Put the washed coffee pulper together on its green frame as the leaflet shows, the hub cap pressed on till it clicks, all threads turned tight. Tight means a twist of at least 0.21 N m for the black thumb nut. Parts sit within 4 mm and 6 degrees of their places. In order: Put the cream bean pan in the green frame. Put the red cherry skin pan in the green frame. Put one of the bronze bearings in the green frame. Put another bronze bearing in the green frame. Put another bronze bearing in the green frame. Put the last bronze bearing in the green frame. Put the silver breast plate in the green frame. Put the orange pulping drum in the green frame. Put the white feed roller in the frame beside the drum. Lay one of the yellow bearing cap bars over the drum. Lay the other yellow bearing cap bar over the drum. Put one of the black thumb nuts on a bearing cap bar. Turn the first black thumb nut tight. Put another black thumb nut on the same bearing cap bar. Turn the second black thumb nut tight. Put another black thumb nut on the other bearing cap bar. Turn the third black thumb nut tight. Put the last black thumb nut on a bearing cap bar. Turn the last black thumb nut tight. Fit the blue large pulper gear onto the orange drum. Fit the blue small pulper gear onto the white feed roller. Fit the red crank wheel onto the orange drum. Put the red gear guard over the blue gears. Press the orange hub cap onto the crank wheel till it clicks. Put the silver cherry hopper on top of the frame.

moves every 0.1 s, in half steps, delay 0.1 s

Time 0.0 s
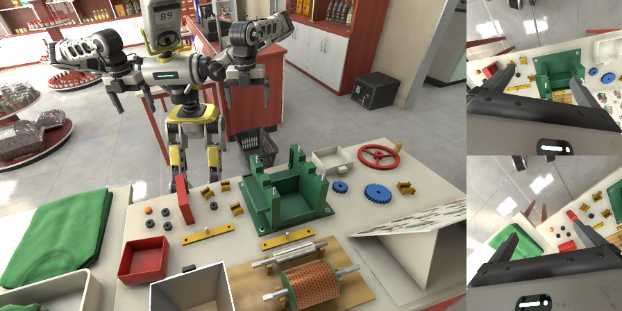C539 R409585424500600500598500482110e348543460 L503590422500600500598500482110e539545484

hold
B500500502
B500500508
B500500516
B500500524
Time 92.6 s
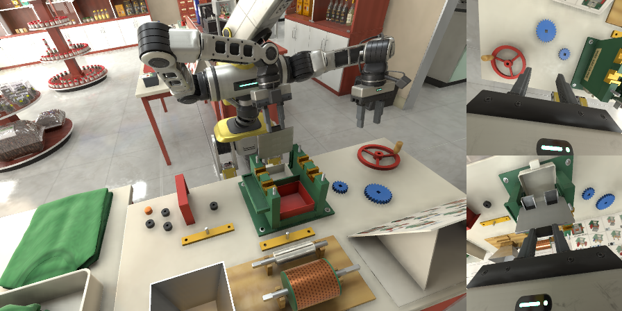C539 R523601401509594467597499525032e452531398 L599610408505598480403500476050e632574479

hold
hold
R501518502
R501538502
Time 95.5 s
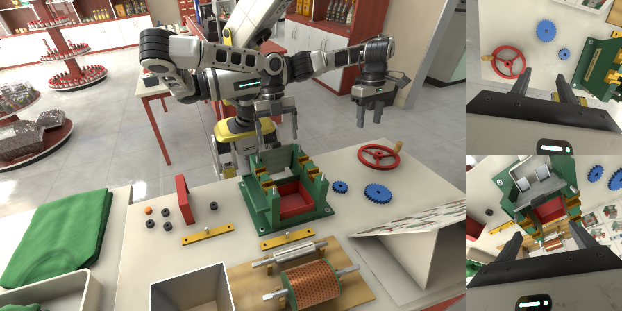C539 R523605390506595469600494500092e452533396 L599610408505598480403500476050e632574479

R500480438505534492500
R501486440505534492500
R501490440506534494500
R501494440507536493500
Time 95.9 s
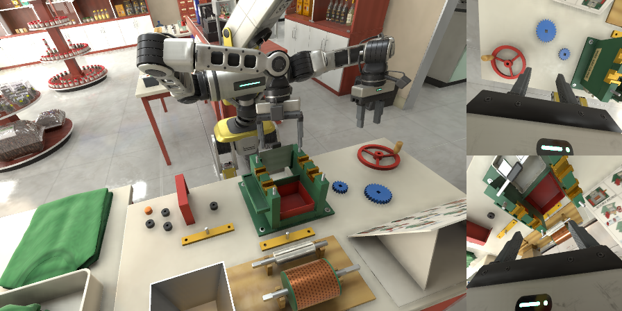C539 R523600375503596472595489470092e451536393 L599610408505598480403500476050e632574479

R501500440505536492500
R503504438505534492500e512512492
R503506438505534492500e514514493
R503512438505534492500e516520487
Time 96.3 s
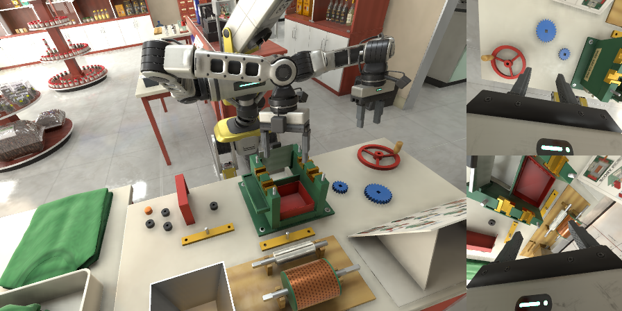C539 R524601363502597476584486448092e452538392 L599610408505598480403500476050e632574479

R501520440505534492500e517524486
R501528440505534492500
R503540438505534492500
R503552438506534491500
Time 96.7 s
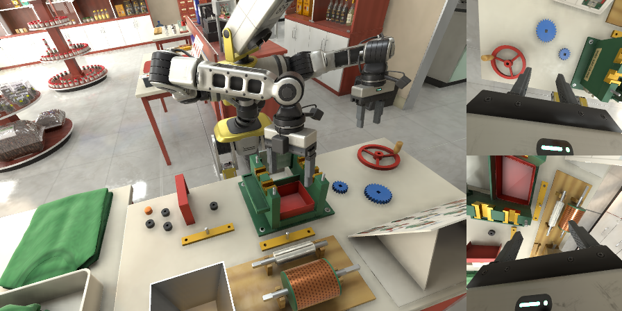C539 R524606349501598479567484428092e457544389 L599610408505598480403500476050e632574479

R501564440506534491500
R501572440505534492500
R502578441503532493500
R503582443503530493500
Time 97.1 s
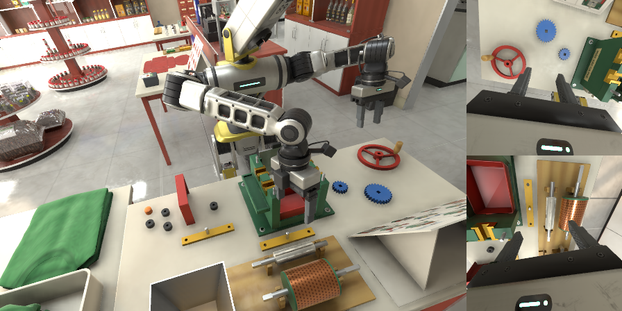C539 R525623334502599484542485411092e464559383 L599610408505598480403500476050e632574479

R504578447505528492500
R503560460504522495500
R501540476501516497500
R501518487499508498500
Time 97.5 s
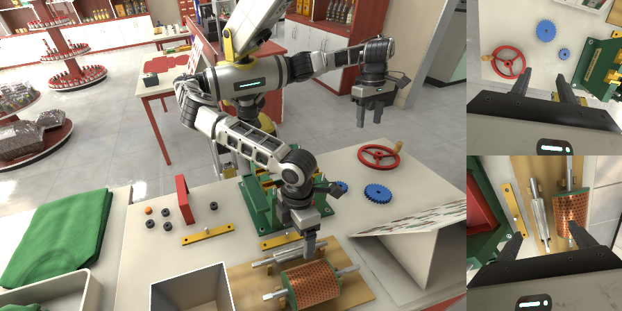C539 R525635326503599487526486404092e471570382 L599610408505598480403500476050e632574479

hold
R500500500
hold
B501500500
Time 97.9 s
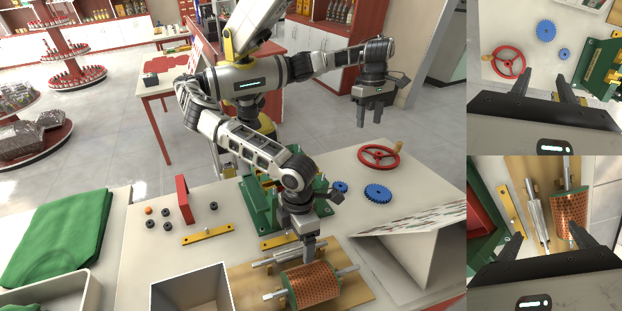C539 R525637325504599486524486404092e472572382 L599610408505598480403500476050e632574479

B510500500
B525500500
B538500500
B541500499
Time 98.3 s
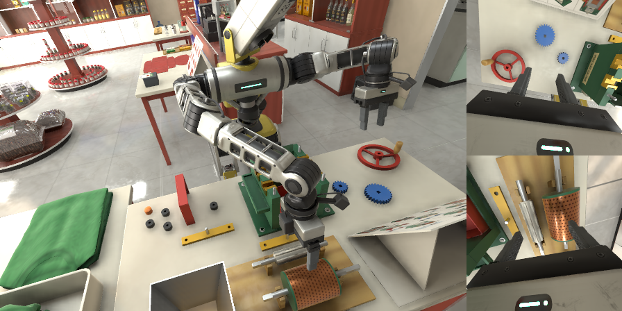C539 R527637316504599486524485404092e474572373 L601610399505598480403500476050e634574469

B534500499
B519500500
hold
R501496504500500500500
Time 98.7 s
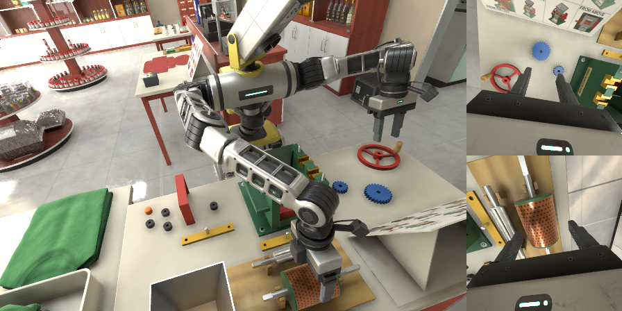C539 R529637305504599486524486404092e476572363 L603610388505598480403500476050e636574459

hold
hold
hold
hold
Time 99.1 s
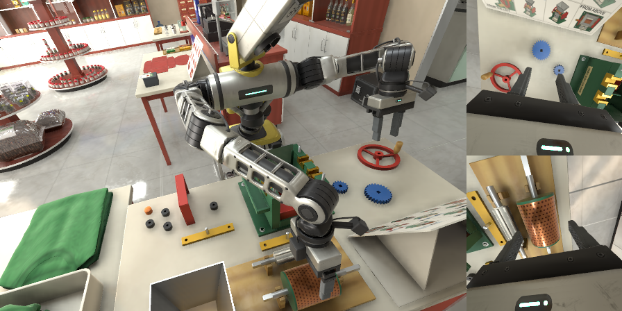C539 R529637306504599486524486404092e476572364 L603610389505598480403500476050e636574460

R501520502
R503544501
R504558499
R503556501
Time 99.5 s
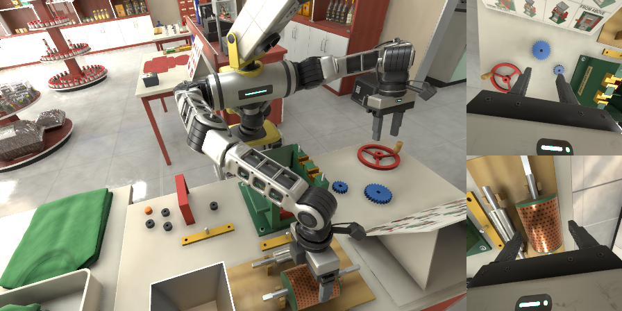C539 R529645306503599487524486404092e477577364 L603610389505598480403500476050e636574460

R503546501
R500532500
R500516500
hold
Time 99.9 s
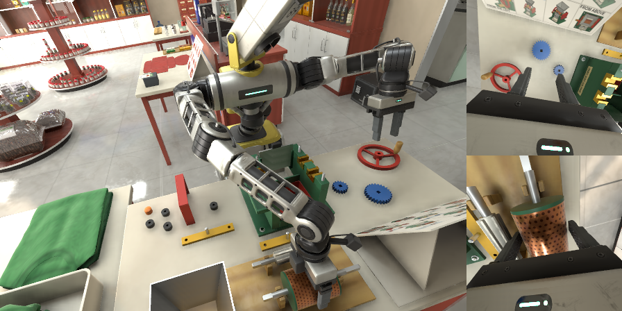C539 R530652307504599487524486404092e478581364 L603610389505598480403500476050e636574460

R500500500
hold
R500500500500500500460
R500500500500500500460
R500500500500500500460
R500500500500500500490
